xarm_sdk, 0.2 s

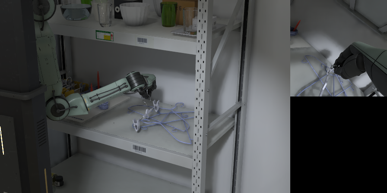R 566 -203 155, 49 6 -87, 86 15 50, 0, tips 20 51 148, 30 62 149, 8 60 149, -14 51 68. Base. Camera -1274 -1101 901, 84 41 -35, 44 -90 -1
arm.set_servo_cartesian([566.2, -203.4, 155.2, 150.2, 1.3, 98.9])
arm.set_gripper_position(0)
arm.move_thumb(19.9, 50.6, 147.8)
arm.move_index(30.0, 62.2, 149.4)
arm.move_middle(7.7, 59.9, 149.0)
arm.move_ring(-13.6, 51.4, 67.7)
base.move(0.0, 0.0, 0.0)

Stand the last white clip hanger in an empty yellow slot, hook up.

arm.set_servo_cartesian([573.2, -203.6, 176.2, 149.3, 2.6, 100.4])
arm.move_thumb(19.9, 54.7, 146.4)
arm.move_index(29.8, 59.8, 148.5)
arm.move_middle(7.4, 57.6, 147.8)
arm.move_ring(-13.6, 51.5, 67.6)
